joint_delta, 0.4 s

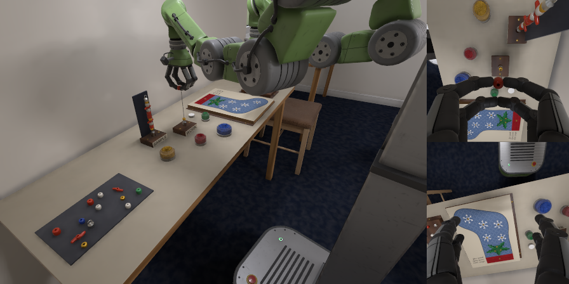R joints 8 -29 93 54 105 165 7, 451 -248 206, 0 0 -100, 0 100 0, 126, tips 18 -74 147, 18 74 147, -18 74 147, -18 -74 147. L joints -18 25 46 42 120 148 -33, 593 34 190, 0 1 -100, 99 16 0, 11, tips 18 14 130, 18 -13 130, -18 -6 129, -18 6 130. Torso joints 727. Base. Camera -62 567 495, 57 -61 -55, -74 -67 -2

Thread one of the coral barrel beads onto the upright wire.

R501499501500500500499500 L485552430502537455550489t500496498i500506497m500505497r500495497
